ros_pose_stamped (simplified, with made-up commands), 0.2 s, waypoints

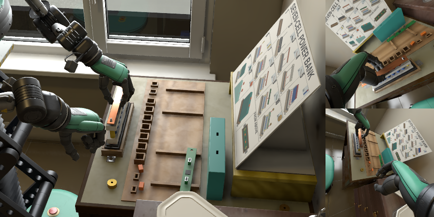R 380 -300 1022, 1 -1 -100, 61 79 0, 24, tips 15 27 125, 24 67 126, 6 67 126, -10 40 66, -21 39 60. L 387 26 912, 3 2 -100, -100 -1 -3, 16, tips 15 -30 125, 24 -61 126, 6 -61 126, -10 -42 56, -22 -42 51. Base. Camera 626 -1024 1714, -8 79 -61, 99 11 0
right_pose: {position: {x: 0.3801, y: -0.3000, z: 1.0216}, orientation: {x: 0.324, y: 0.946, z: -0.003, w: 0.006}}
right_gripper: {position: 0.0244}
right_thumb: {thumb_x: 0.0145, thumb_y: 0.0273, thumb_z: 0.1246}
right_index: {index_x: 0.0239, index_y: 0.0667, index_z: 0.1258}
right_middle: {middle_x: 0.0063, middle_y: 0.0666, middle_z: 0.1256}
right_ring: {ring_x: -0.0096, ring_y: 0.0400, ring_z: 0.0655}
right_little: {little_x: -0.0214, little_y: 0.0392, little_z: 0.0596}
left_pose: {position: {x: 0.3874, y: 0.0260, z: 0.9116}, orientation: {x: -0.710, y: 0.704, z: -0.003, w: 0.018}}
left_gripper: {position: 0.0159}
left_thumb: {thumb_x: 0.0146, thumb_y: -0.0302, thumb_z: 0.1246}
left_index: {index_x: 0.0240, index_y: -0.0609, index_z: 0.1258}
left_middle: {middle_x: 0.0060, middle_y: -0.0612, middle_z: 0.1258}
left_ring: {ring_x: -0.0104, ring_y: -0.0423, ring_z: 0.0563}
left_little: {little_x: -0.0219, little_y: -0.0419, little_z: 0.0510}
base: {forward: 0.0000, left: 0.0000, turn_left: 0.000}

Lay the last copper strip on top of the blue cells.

right_pose: {position: {x: 0.3989, y: -0.2879, z: 1.0016}, orientation: {x: 0.362, y: 0.932, z: -0.003, w: 0.008}}
right_gripper: {position: 0.0326}
right_thumb: {thumb_x: 0.0146, thumb_y: 0.0229, thumb_z: 0.1247}
right_index: {index_x: 0.0239, index_y: 0.0708, index_z: 0.1258}
right_middle: {middle_x: 0.0063, middle_y: 0.0712, middle_z: 0.1256}
right_ring: {ring_x: -0.0096, ring_y: 0.0400, ring_z: 0.0647}
right_little: {little_x: -0.0208, little_y: 0.0393, little_z: 0.0586}
left_pose: {position: {x: 0.3874, y: 0.0260, z: 0.9136}, orientation: {x: -0.711, y: 0.702, z: -0.008, w: 0.016}}
left_gripper: {position: 0.0168}
left_thumb: {thumb_x: 0.0146, thumb_y: -0.0291, thumb_z: 0.1246}
left_index: {index_x: 0.0240, index_y: -0.0619, index_z: 0.1257}
left_middle: {middle_x: 0.0060, middle_y: -0.0622, middle_z: 0.1258}
left_ring: {ring_x: -0.0097, ring_y: -0.0418, ring_z: 0.0567}
left_little: {little_x: -0.0211, little_y: -0.0411, little_z: 0.0513}
base: {forward: 0.0005, left: 0.0000, turn_left: 0.000}
